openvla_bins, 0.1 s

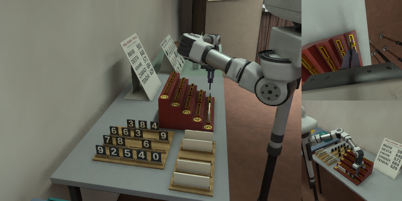R 335 -112 1434, 4 91 42, 96 7 -25, 5. Base. Camera 664, -4 -90 -43

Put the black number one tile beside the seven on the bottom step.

129 136 133 127 127 128 0 128 128 128
